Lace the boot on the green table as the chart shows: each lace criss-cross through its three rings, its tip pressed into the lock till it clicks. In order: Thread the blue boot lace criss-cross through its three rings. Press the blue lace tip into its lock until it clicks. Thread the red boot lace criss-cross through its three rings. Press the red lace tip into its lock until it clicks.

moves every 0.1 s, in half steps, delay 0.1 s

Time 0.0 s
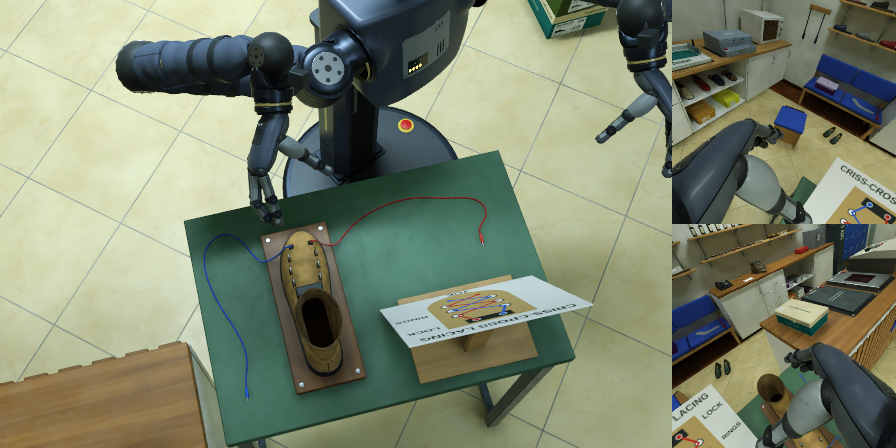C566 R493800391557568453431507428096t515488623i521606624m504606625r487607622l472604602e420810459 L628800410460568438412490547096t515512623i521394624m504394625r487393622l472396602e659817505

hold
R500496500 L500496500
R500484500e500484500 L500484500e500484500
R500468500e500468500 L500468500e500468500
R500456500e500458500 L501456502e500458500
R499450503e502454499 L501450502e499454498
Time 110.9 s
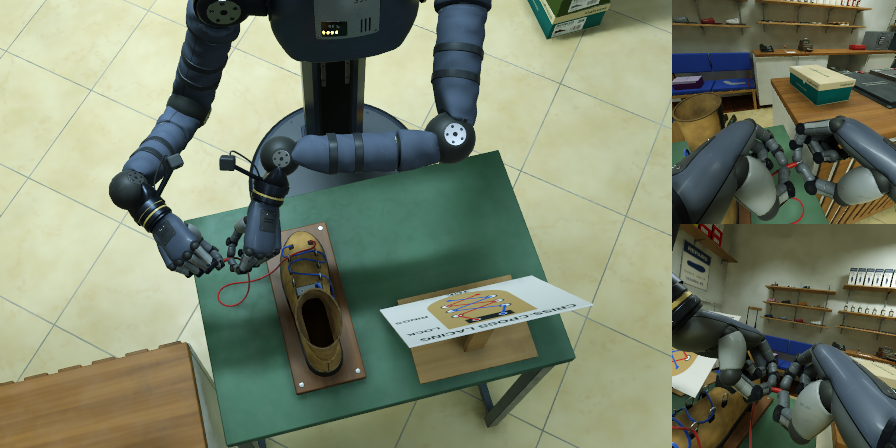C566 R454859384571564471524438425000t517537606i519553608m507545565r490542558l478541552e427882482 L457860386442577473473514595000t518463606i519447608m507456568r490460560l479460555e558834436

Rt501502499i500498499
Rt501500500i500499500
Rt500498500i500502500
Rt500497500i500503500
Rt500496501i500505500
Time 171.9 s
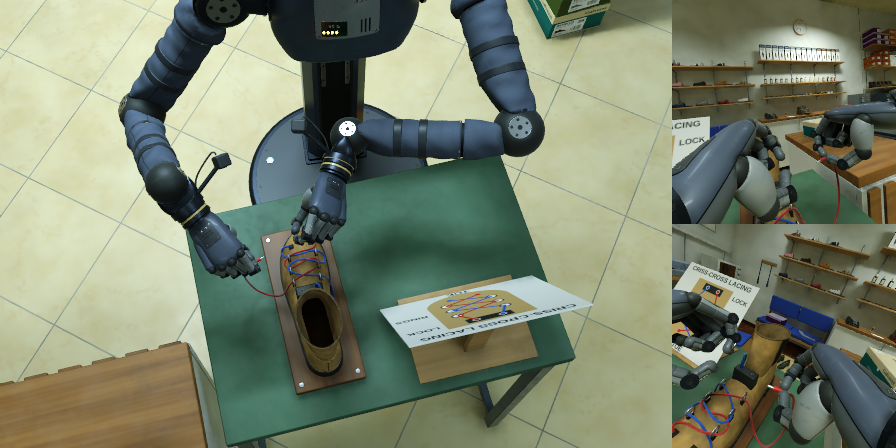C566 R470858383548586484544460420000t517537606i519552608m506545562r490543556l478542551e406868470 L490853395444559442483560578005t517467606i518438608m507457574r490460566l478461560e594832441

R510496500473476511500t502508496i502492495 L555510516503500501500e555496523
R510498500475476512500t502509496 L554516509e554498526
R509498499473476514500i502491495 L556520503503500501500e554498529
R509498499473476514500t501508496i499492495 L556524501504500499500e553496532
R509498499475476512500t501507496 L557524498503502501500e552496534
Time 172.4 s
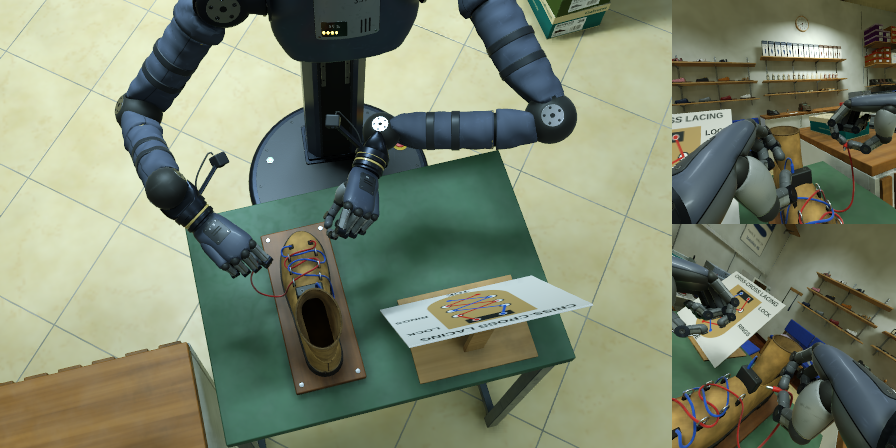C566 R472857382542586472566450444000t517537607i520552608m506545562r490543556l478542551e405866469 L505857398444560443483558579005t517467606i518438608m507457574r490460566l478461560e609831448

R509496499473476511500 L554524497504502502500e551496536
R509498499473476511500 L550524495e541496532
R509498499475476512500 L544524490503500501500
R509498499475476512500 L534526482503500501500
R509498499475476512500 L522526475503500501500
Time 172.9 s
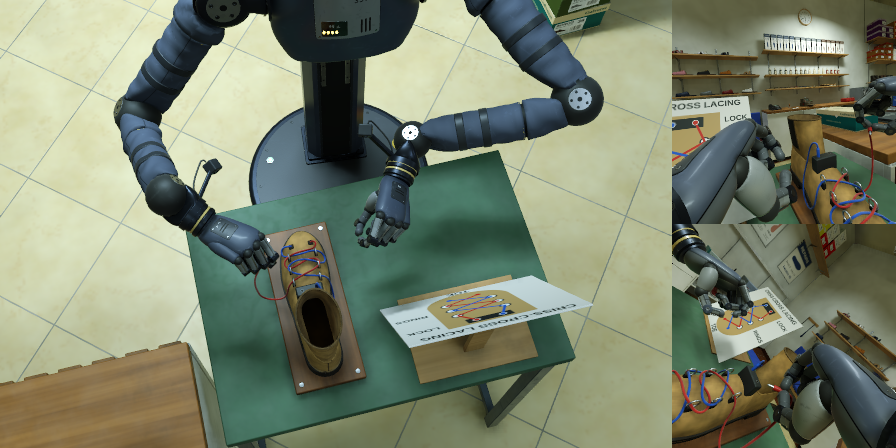C566 R474856381540583462580448471000t517537607i519552609m506545562r490543556l478542551e405865467 L517863397443561445483556581005t517467606i518438608m507457574r490460566l478461560e618830455

R512500499475476512500 L515524468503500501500
R515502497475476512500 L512524468
R518504495475476512500 L510524469502502499500e495500496
R520506494475476512500 L510526469502502499500e497498495
R522506493475474512500 L511524466503500501500
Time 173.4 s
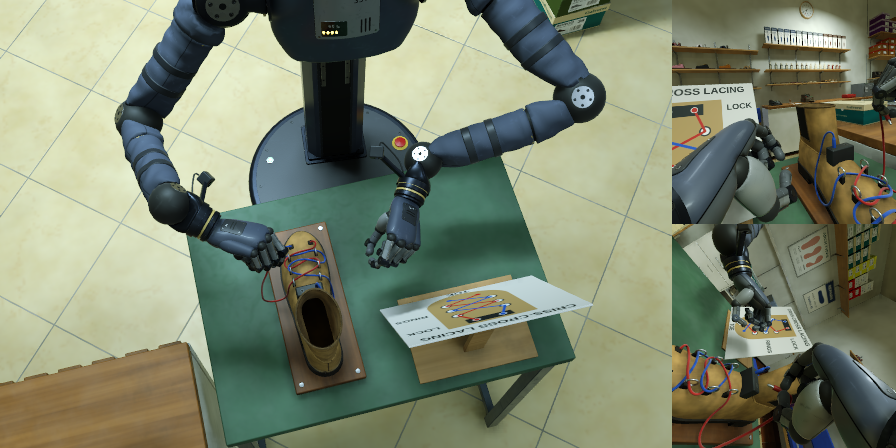C566 R478856380541577450590456505000t517537607i519552609m506545562r490543556l478542551e407864462 L522871388442563447484554582005t517467606i518438608m507457574r490460566l478461560e619831456

R522506493473476514500 L512524468
R522506493473476514500 L512524468
R522506493475476512500 L512526468503500501500
R522506493475476512500 L510524469e491504494
R519506492475476512500 L510522472e491504494
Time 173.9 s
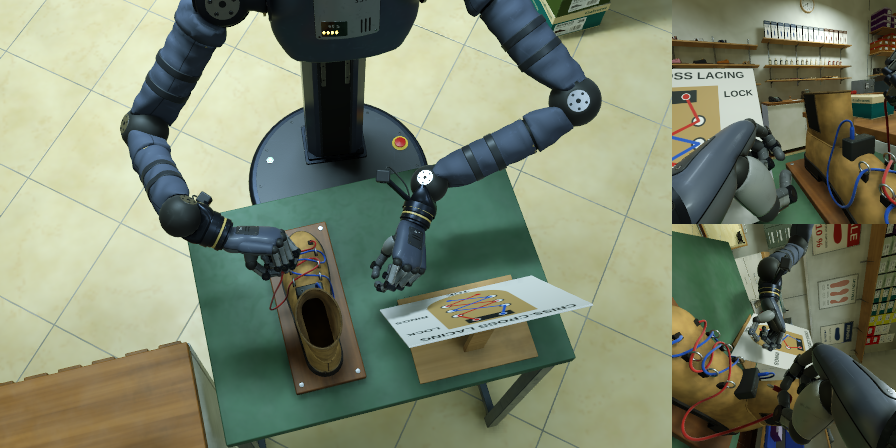C566 R485858377544568442589472535000t517537607i519552609m506545562r490543556l478542551e411863456 L525878379442563449483552584005t517467606i518438608m507457574r490460566l478461560e617834456

R519506492475476512500 L507516478e492504496
R522506493475476512500 L507512486
R522506493476478511500 L504506492
R517510493478480510500
R513512494484486508500
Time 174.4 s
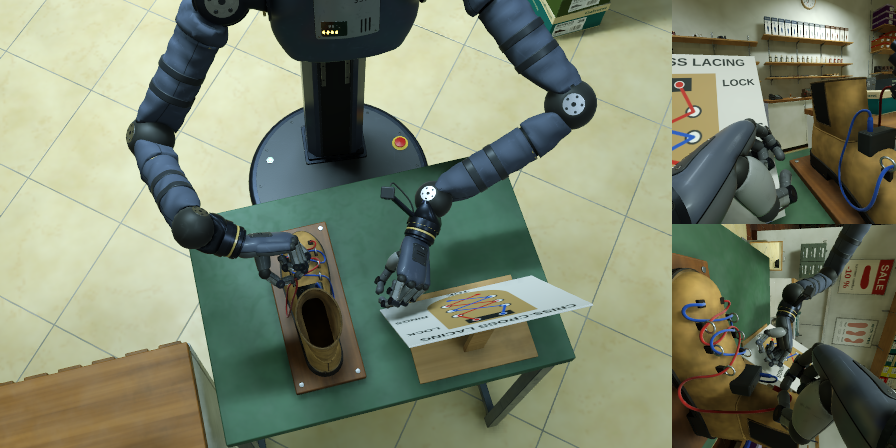C566 R490859375550560437581493558000t517537607i519552609m506545562r490543556l478542551e415862451 L526881374442563449483552584005t517467606i518438608m507457574r490460566l478461560e615835455

R511516495492492506500 L500500500502500499500
R507514495497496502500
R503512498
hold
R500502500
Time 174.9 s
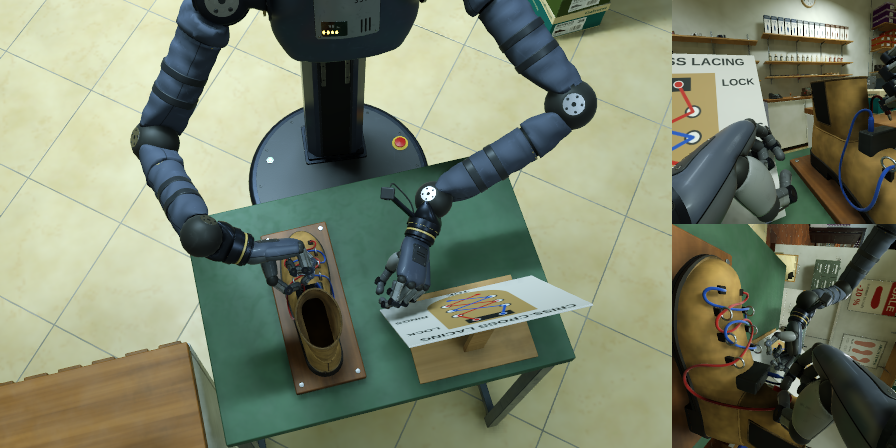C566 R492863374552558437577500563000t517537607i519552609m506545562r490543556l478542551e416862450 L527881374442564449484551584005t517467606i518438608m507457574r490460566l478461560e615834455

hold
hold
R500500500495500496500
R498500501492500491500
R499500503486500483500
R498500504481500479500
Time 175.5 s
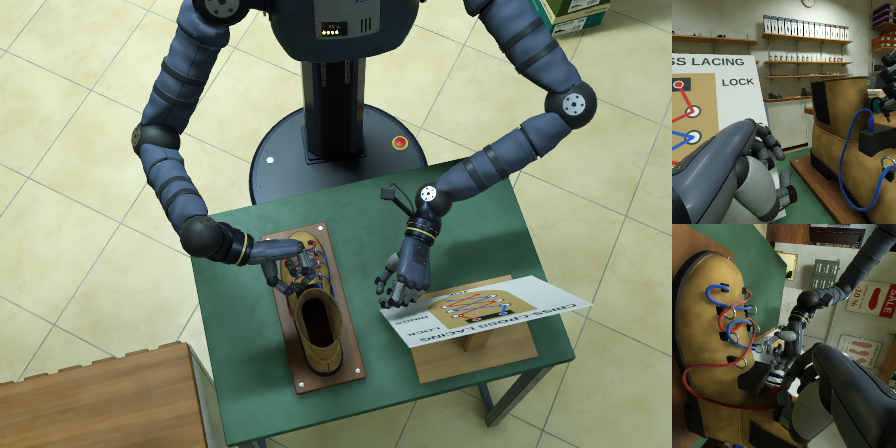C566 R492863374554552434577499563000t517537607i519552609m506545562r490543556l478542551e416865453 L527881374442564449484551584005t517467606i518438608m507457574r490460566l478461560e615834455

R498502504479500476500
R498502501479502476500
R497502499483502482500
R498500501488500489500
R500500500494500495500
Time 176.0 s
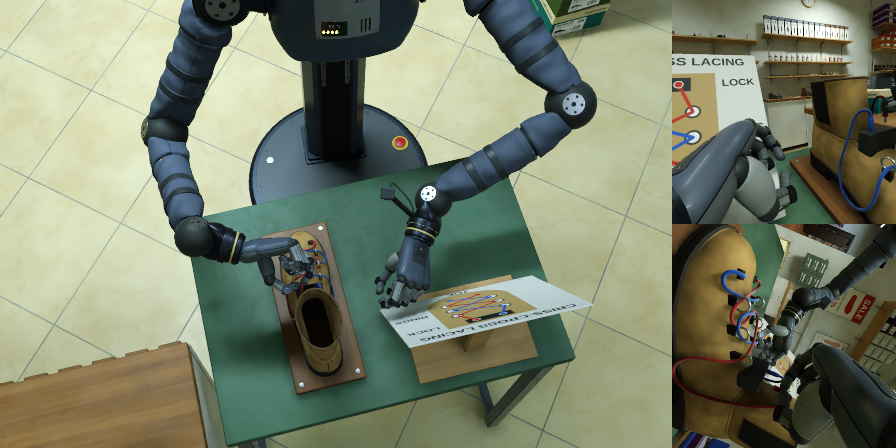C566 R492862374562529427577495563000t517537607i519552609m506545562r490543556l478542551e419872462 L527881374442564449484551584005t517467606i518438608m507457574r490460566l478461560e615834455

hold
R500500500
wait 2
R500502500
R501504502498500501500
R499506503
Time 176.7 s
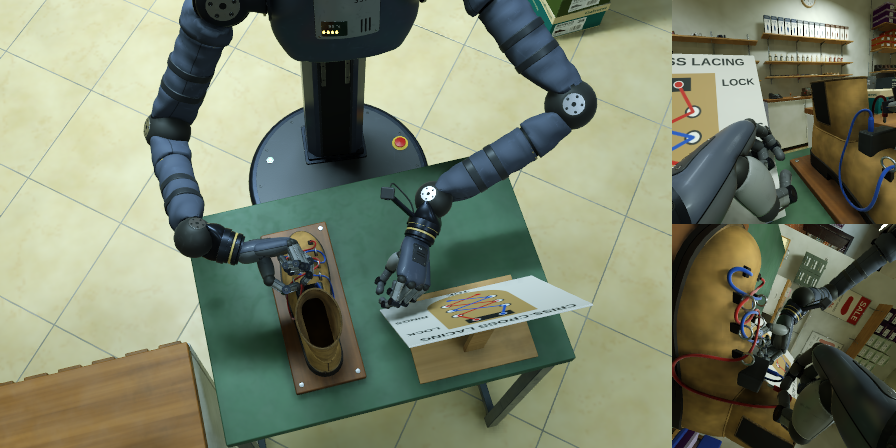C566 R492863374562527426577496563000t517537607i519552609m506545562r490543556l478542551e419872462 L527881374442564449484551584005t517467606i518438608m507457574r490460566l478461560e615834455

R499508503498500501500
R500510500498500501500
R500508500
R500506500
hold
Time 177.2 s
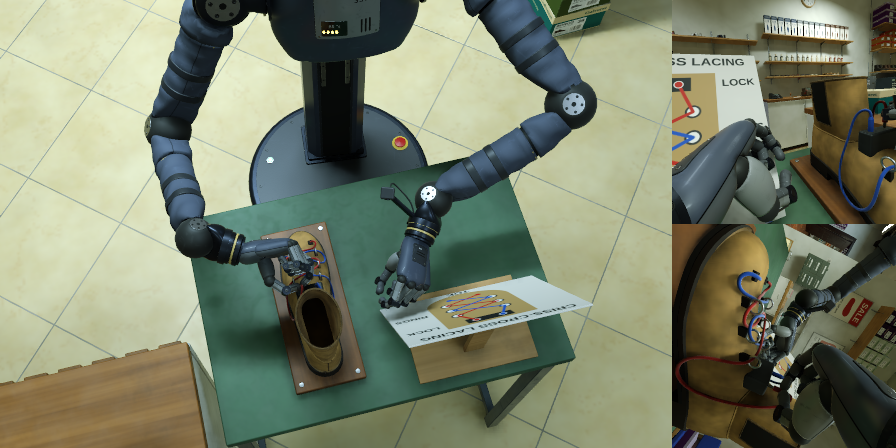C566 R492865374562526426577497563000t517537606i519552609m506545562r490543556l478542551e419873463 L527881374442564449484552584005t517467606i518438608m507457574r490460566l478461560e615834455

Rt502508496
Rt502510495i502491494
R500502500t502511494i502490493
Rt503513493i503488492
Rt503515492i503486491
R500504500t503515491i503486490
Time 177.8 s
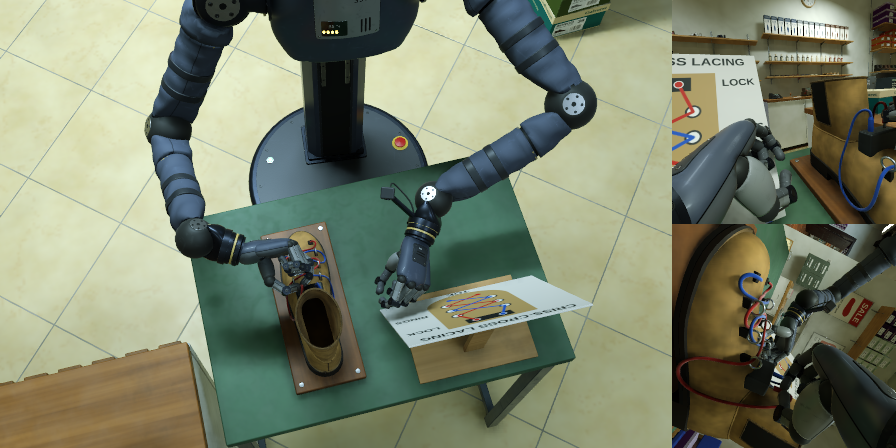C566 R492865374562526426577497563000t517537606i519552609m506545562r490543556l478542551e419873463 L527881374442564449483552584005t517467606i518438608m507457574r490460566l478461560e615834455

hold
R500506500
R500508500 L500500500
R500510500
R499512498
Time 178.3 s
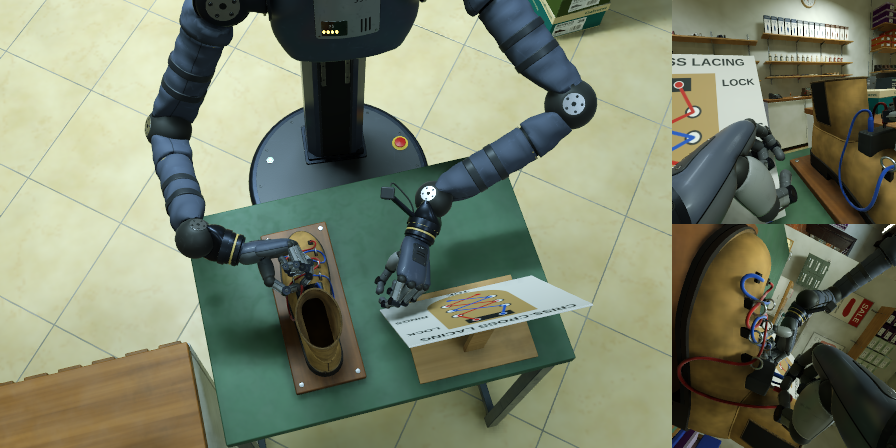C566 R492865374562526426577497563000t516537607i519552609m506545562r490543556l478542551e419873463 L527881375442564449483552584005t517467606i518438608m507457574r490460566l478461560e615834455

R499514498
R499514498
R499514498
R501514497
hold
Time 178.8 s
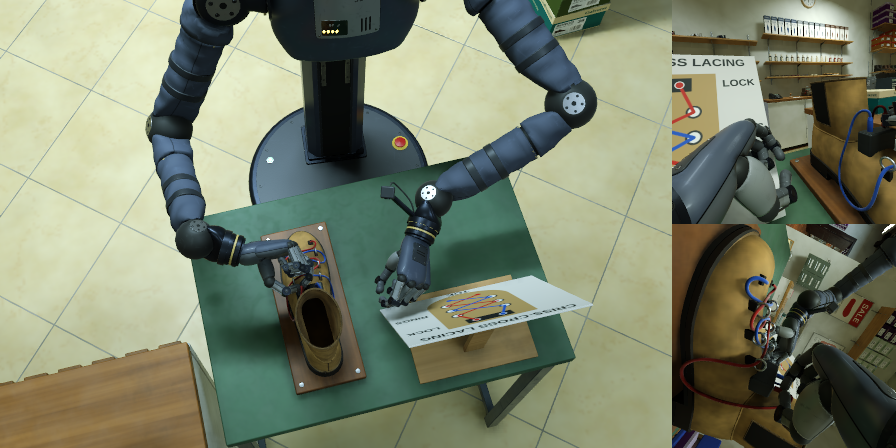C566 R492867374562526426577497563000t516537607i519552609m506545562r490543556l478542551e420873464 L527881375442564449483552584005t517467606i518438608m507457574r490460566l478461560e615834455

hold
R499504498
R499502498t503512494i503489493
R499500498t501504498i501496498
Rt500499500i500501500
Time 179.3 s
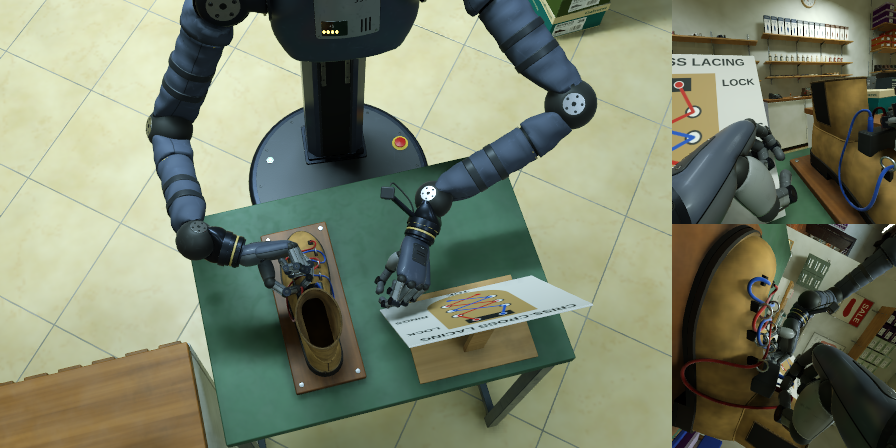C566 R492867374562526426577497563000t516537607i519552609m506545562r490543556l478542551e420873464 L526881375442564449483552584005t517467606i518438608m507457574r490460566l478461560e615834455

Rt500498500i500502500
Rt500496500i500503500
Rt500495500i499504500
Rt501496500i499509499m500499505r500498504l501498503
Rt501499500i499507499m500498507r500499503l501497504
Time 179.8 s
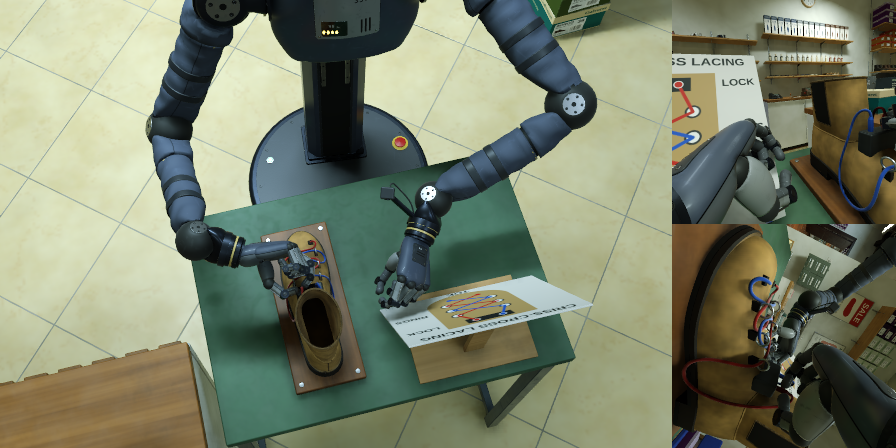C566 R492867374562526426577497563004t516532606i518558609m506545563r490543556l478542551e420873464 L526881374442564449484551584005t517467606i518438608m507457574r490460566l478461560e615834455

Rt501500500i500504499m500499508r500498507l500499504
Rm500500506r500500504l501498503
Ri500499500m500500505r500500503l501498503 Lt500505500i500496500
R496498505m500500502r500500502l501499503 L499496506t499512501i498488500
R492496510m500500502r500500502 L499490513501500502500t498515502i498485500
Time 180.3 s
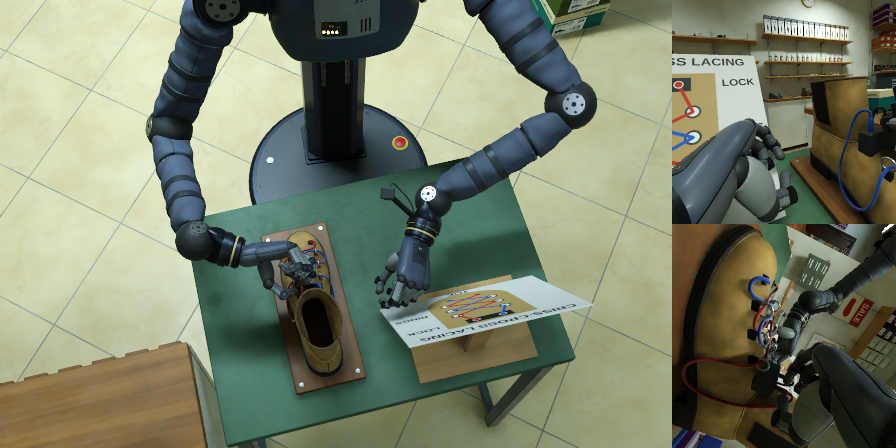C566 R492867374562526426577497563005t517532606i518562608m506543573r490541563l479538557e419873464 L526881375442564449484551584012t517472607i517434608m507457574r490460566l478461560e616834455

R486494519r500500502 L499482523503498501500
R481490525l500500501 L497474531504498499500t498506500
R476482529r500499501l500500501 L496472537504498499500t499502499
R474476530r500499501 L497472538504498499500t500501499e514476503
R476466529502500499500 L497470538504498499500t501501499
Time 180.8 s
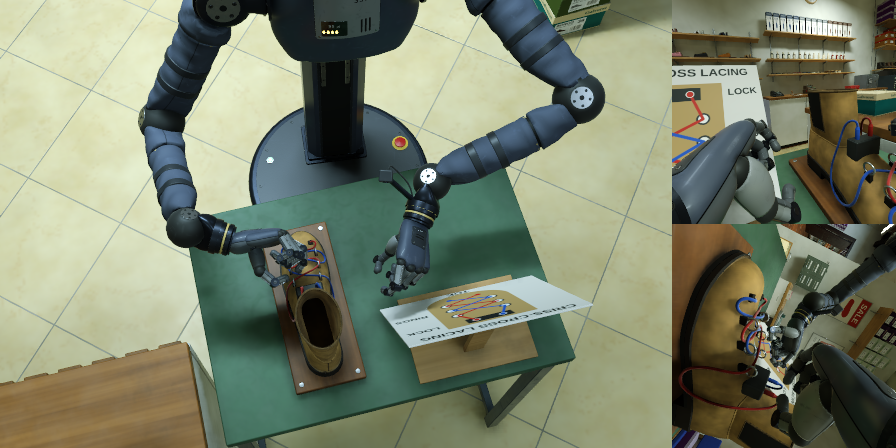C566 R486863381562526426577497563005t517532606i518562608m506543574r490541565l478539559e414873469 L526875383443566451482548586029t515483607i516423608m507457574r490460566l478461560e619830456

R476458526503502498500t500496500i499504500 L496468537504498499500
R479464522511506495500t499488501i498512500 L497470538504498499500
R480476516519510492500t498486501i498515499 L495470539504498499500
R482486510525512488500t499488501 L494472538504498499500e509478499
R482492505529514485500t499494500 L496470537504498499500
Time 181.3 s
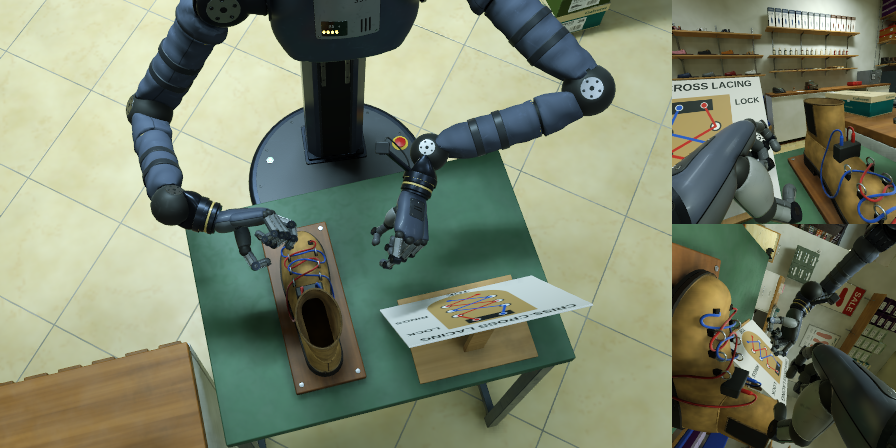C566 R480855386558533426581484557026t516519607i516576607m506544574r490540566l478539559e409871474 L525866394445568452480545587029t516484607i516423608m507457574r490460566l478461560e622825457

R482494505529514485500i500502500 L496470537506498498500
R483496507530514487500 L496470537
R483496504530514487500t501499499 L497472538504498499500
R483496504530516487500 L497472538504498499500
R482496505530516484500 L496470537504498499500e504476495
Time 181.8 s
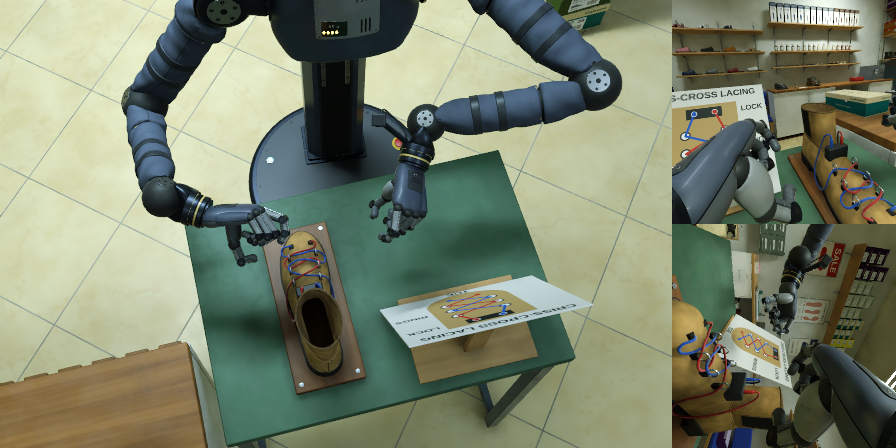C566 R475855387553546429584460537029t516516607i516578607m506544574r490540566l478539559e406870478 L524859404446571454479541589029t516484607i516423608m507457574r490460566l478461560e624821458

R482496505530514484500 L496470537504498499500e498480494
R482496505530514487500 L496472537506498498500e499486496
R482494505530516487500 L496474534e499486496
R482494505530516487500 L498480526503498501500
R483496504530514487500 L498488516
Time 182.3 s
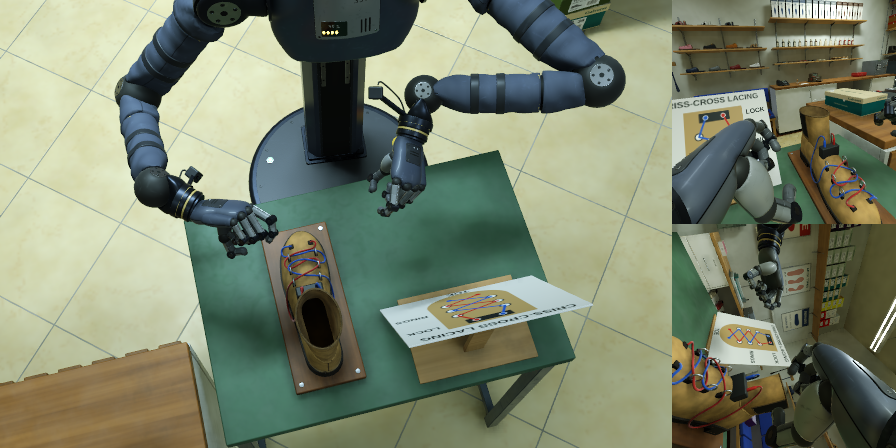C566 R470854389551558437580441511029t517516607i516578607m506544574r490540566l478539559e402868483 L524851413447573456477538590029t516484607i516423608m507457574r490460566l478461560e623817456

R483496504530514487500 L498494508502500499500
R481496504529516485500
R482496505530516484500
R482496505531514486500
R482496502530514487500
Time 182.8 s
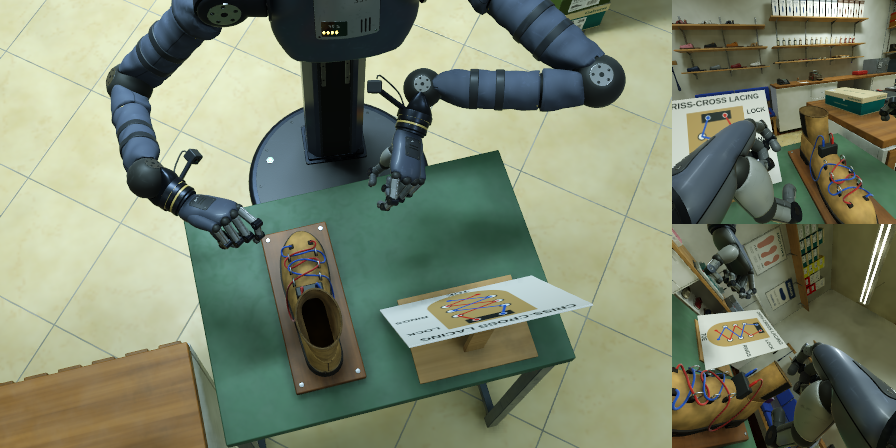C566 R465853391552568448571432481029t517516607i516578607m506544574r490540566l478539559e397865486 L524851414448573456477537590029t516484607i516423608m507457574r490460566l478461560e623817456

R482496502530514487500
R481496504530516487500
R481498504530516487500
R482498505530514487500
R482496505531514486500
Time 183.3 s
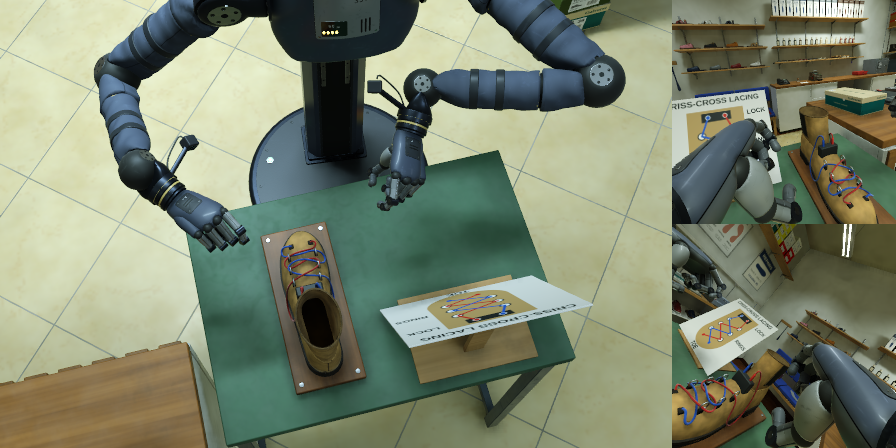C566 R460853392554574461557433453029t517516607i516578607m506544574r490540566l478539559e392860489 L524851414448573456477538590029t516484607i516423608m507457574r490460566l478461560e623817456

R481496504531516486500
R481498504529516485500
R481496504529514485500
R481498504530514487500
R481498504530516487500
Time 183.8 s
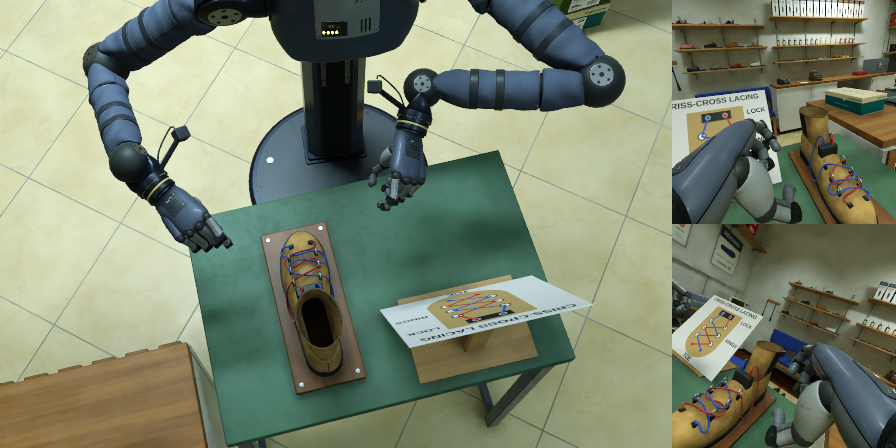C566 R455852394560576474540443428029t517516607i516578607m506544574r490540566l478539559e388855492 L524851414448573456477537590029t516484607i516423608m507457574r490460566l478461560e623817456

R481498504531516486500
R481498504530514487500
R483498504527512489500
R488498503520510491500
R491500501513506494500
